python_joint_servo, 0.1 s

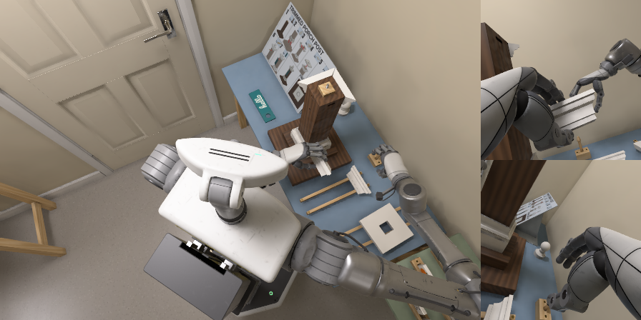R joints 23 81 -61 112 -35 -5 104, 543 -299 857, 30 22 -93, 76 54 37, 54, tips 13 16 134, 25 86 135, 7 86 136, -12 87 132. L joints 3 21 -59 119 -33 -17 64, 422 -108 891, 35 -74 -58, -58 32 -75, 41, tips 14 -22 134, 25 -79 135, 7 -79 135, -11 -79 131. Torso joints 718. Base. Camera -39 -141 1997, 27 25 -93, 51 -85 -8
right.servo_j([0.399, 1.413, -1.068, 1.958, -0.614, -0.096, 1.814])
right.gripper.move(0.054)
right.move_thumb(0.013, 0.016, 0.134)
right.move_index(0.025, 0.086, 0.135)
right.move_middle(0.007, 0.086, 0.136)
right.move_ring(-0.012, 0.087, 0.132)
left.servo_j([0.056, 0.367, -1.022, 2.069, -0.575, -0.304, 1.114])
left.gripper.move(0.041)
left.move_thumb(0.014, -0.022, 0.134)
left.move_index(0.025, -0.079, 0.135)
left.move_middle(0.007, -0.079, 0.135)
left.move_ring(-0.011, -0.079, 0.131)
torso.move(0.718)
base.move(0.000, 0.000, 0.000)

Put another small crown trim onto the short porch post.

right.servo_j([0.400, 1.412, -1.069, 1.957, -0.613, -0.096, 1.814])
left.servo_j([-0.126, 0.293, -0.834, 2.099, -0.668, -0.016, 1.053])
left.gripper.move(0.026)
left.move_thumb(0.015, -0.042, 0.130)
left.move_index(0.024, -0.068, 0.133)
left.move_middle(0.007, -0.072, 0.133)
left.move_ring(-0.012, -0.077, 0.130)
